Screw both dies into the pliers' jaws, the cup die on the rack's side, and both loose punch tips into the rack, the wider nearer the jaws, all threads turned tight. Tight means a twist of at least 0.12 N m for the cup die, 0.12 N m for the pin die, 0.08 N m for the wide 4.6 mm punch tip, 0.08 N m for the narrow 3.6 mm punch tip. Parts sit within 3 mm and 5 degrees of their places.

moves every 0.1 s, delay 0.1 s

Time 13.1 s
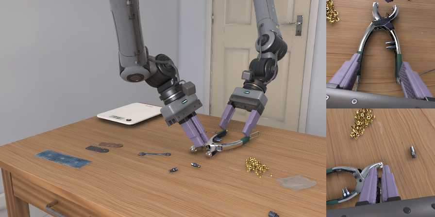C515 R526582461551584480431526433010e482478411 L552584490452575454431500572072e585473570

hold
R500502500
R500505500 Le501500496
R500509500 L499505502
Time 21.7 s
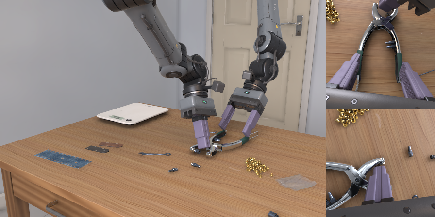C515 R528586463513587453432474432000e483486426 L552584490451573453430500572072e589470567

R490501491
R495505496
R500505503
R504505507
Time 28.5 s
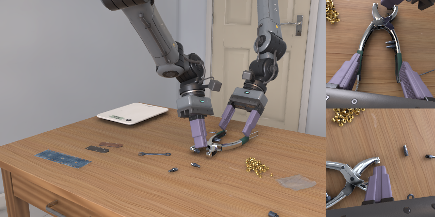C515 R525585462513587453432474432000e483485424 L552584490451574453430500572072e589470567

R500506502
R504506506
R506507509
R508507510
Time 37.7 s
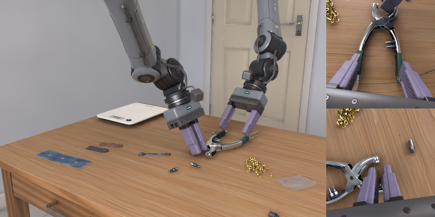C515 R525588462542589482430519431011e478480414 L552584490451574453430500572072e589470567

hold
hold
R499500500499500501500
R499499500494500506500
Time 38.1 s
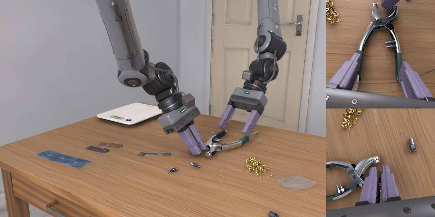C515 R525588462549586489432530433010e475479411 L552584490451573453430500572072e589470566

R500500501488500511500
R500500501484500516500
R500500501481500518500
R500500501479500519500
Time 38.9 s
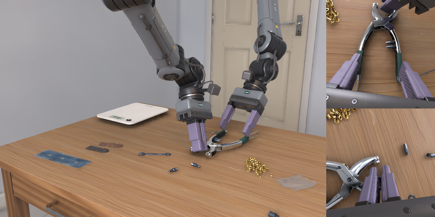C515 R525588462512587452431472433010e483486426 L552584490451573453430500572072e589470566

R499500501500500501510
R499500501500500501504
hold
hold
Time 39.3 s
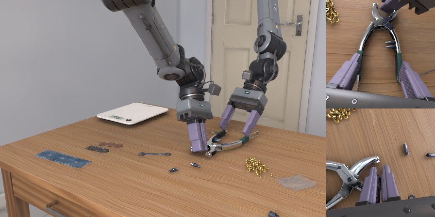C515 R525588462512587452431472433010e483486426 L552584490451573453430500572072e589470567

hold
hold
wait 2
R499498500502500498500
R500496501504500496500
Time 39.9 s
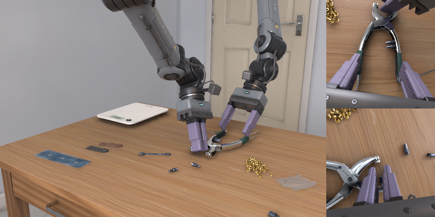C515 R525588462512587452432472433014e483486426 L552584490451573453430500572072e589470567

R500494500505500495500
R500493500505500495500
R500491497 L500510505
R501489494 L501509504
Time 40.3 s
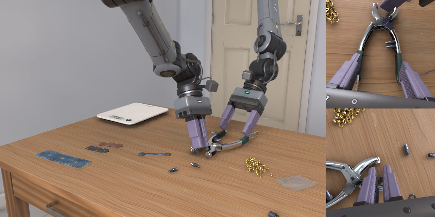C515 R526585462518589458430482431014e482484421 L552584490451573453430500572072e589470567

R506486482500500499500 L502508504
R510485468499500497540 L503507503
R514485455499500495540 L504506503
R518486448499501493540 L504505502
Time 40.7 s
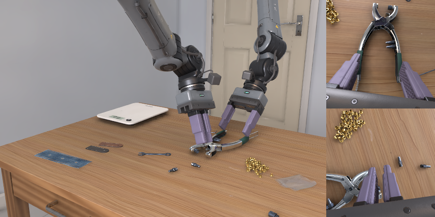C515 R528579454520588458429483431014e482479413 L552584490451574453430500572072e589470566

R521487443498501492540
R521490443498501492540
R521492441498501492540
R521494441498501492535
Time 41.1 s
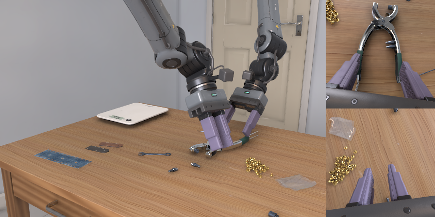C515 R535574430529585455427490433035e479470399 L552584490451574453431500572072e589470566

R521496442498501492500
R520498445498501492500
R517501452499501493500
R513504462499501495500
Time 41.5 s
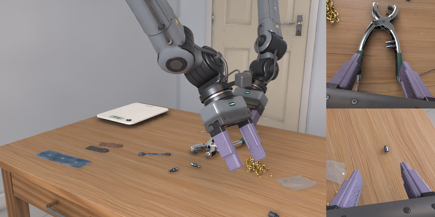C515 R544572404538579452425496434070e476462392 L552584490451574454431500572072e589470566

R509506476499500497500
R505506488
R502504496
R501502499
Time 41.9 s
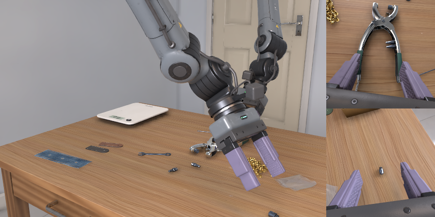C515 R548574392542576451425500434070e476462391 L552584490451574454431500572072e589470566

hold
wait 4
R502500500
hold
hold
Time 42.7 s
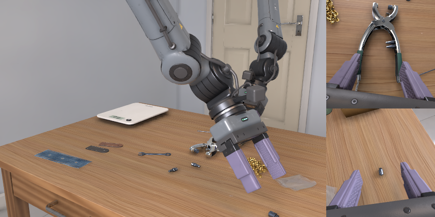C515 R548574391542577451425499434070e476462391 L552584490451574454431500572072e589470566

hold
R501503499
R503508498500500500460
R506514496500499500460
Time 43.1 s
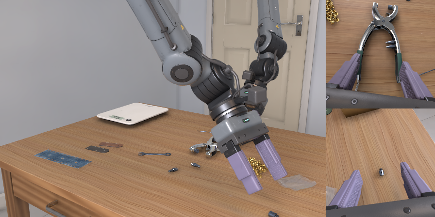C515 R549575391542576451425500434070e477462392 L552584490451574454431500572072e589470566

R508520495500498500460
R507523495500499500463
R506522496
R504516497
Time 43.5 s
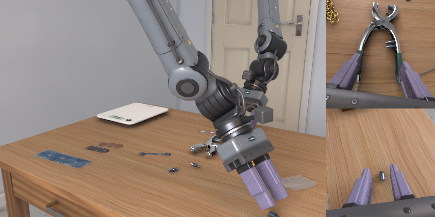C515 R551584389543576452426500433030e481467396 L552584490451574454431500572072e589470566

R502510498
R500505499
hold
hold
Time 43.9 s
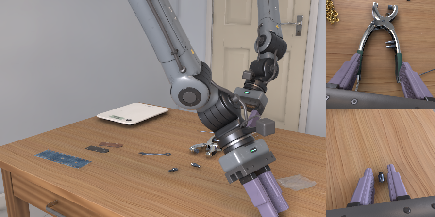C515 R552588388543576452426500433026e483470400 L552584490451574453431500572072e589470566

R501500500500500500474
hold
hold
hold
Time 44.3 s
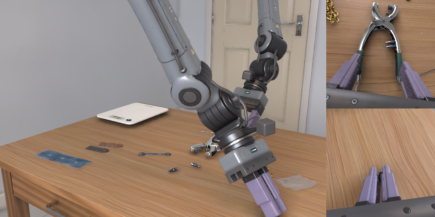C515 R552588388543576452426500433010e483470400 L552584490451574454431500572072e589470566

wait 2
R499494503
R497488508
R493484520500499500500
R489483533499497501500
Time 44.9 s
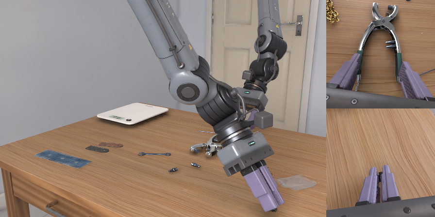C515 R551585391543576452426500433010e482469398 L552584490451574454431500572072e589470566

R484485546498495502500
R481487553497494502500
R480491558497493502500
R480494558497492502500
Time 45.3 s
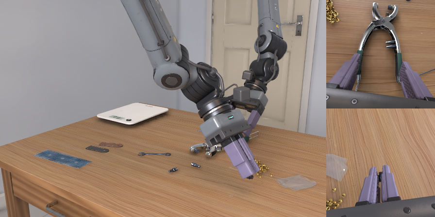C515 R544578412544576453431496428010e480468397 L552584490451574454431500572072e589470566

R480496558496492503500
R479499558496492503500
R480501558496492502500e515523536
R480503556496493502500e503527543
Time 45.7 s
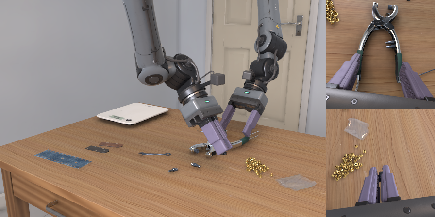C515 R535577438547576455441489420010e487474406 L552584490451574454431500572072e589470566

R482507550497495502500e500524543
R485509541498496501500e501517537
R492509526
R495509513
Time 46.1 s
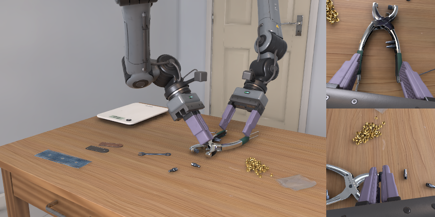C515 R528580458549575456448485416010e489484424 L552584490451574454431500572072e589470566

R499506504
hold
R501500500
hold
hold
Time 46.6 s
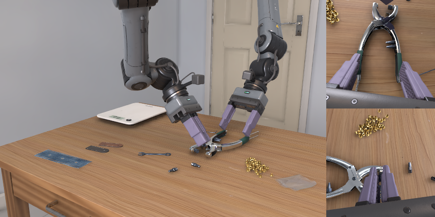C515 R528582460549575456448485416010e488486428 L552584490451574454431500572072e589470566

R500502500
R501505499
R501509500
R500512500
R500510500
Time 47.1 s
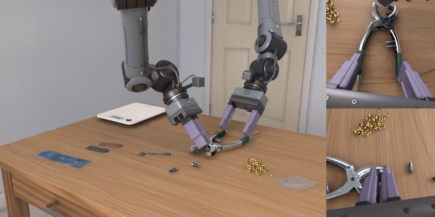C515 R528584460549575456448484416010e487486428 L552584490451574454431500572072e589470566

R500506500
R502503499
R503501499
R504500498
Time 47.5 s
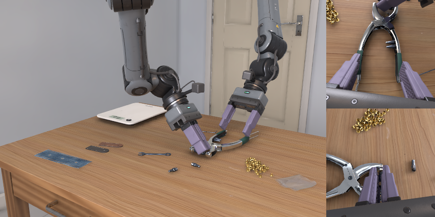C515 R528587460549575456448485416010e485487430 L552584490451574454431500572072e589470566

R503500498
R503500499503499498500
R502500499506500496500 L503506503
R502500499510500494500 L502507503
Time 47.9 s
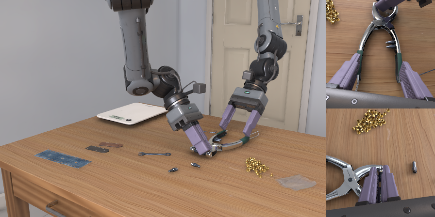C515 R529587459549576457448486416010e485486428 L552584490451574453431500572072e589470566

R501500499513500493500 L501508504
R501500499514500492500 L501509504
R501500499513500492500 L500510505
R501500499511501493500 L500511505
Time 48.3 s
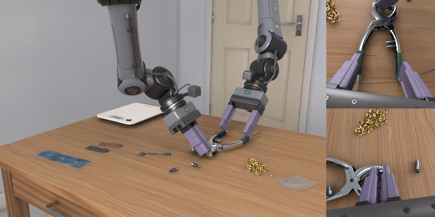C515 R529587459558577472448507415010e480484421 L552584490451574453430500572072e589470566

R501500499509501494500 L499512506
R501500499506500496500 L499513506
R501500500504500497500
R499500500
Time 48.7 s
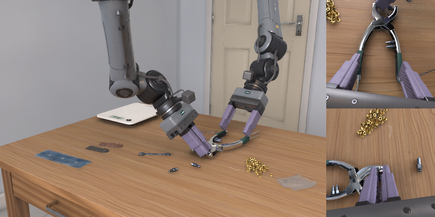C515 R529587459564575482449524417010e478482418 L552584490451573453430500572072e589470566

R498500501
R496500500e492502501
R494500499e489501501
hold
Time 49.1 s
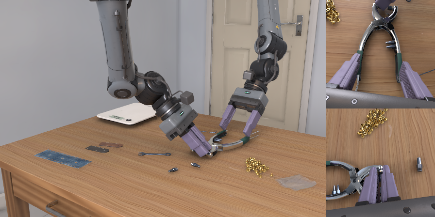C515 R529587459565574483449526418010e476483418 L552584490451573452430500572072e589470566

hold
hold
R497500499 L499514507
R499500500499500501510
R500500500499500501508
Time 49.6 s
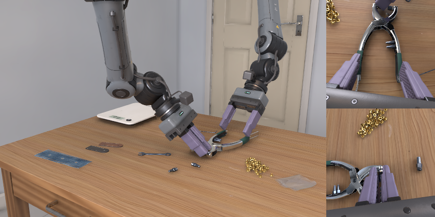C515 R528587459566574483449526418010e475483418 L552584490451573453431500572072e589470566

L498515507
hold
hold
hold
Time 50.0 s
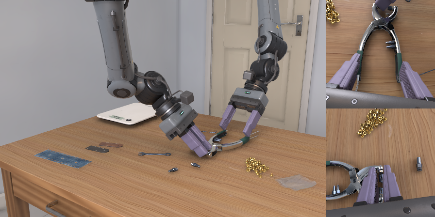C515 R529587459565574483449525418018e475483418 L552584490451573453431500572072e589470566

R498499501
R497494500
R497490498501500501500
R498492500503499504500
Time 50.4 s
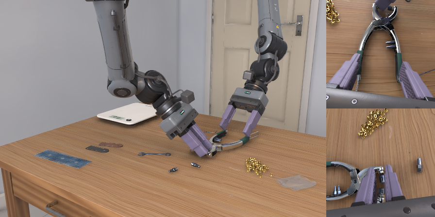C515 R529586459565574483449525418018e475482417 L552584490451573453431500572072e589470566

R501496503504497507500
R502499504505496509500
R501499504505497509500
R500499503504498506500
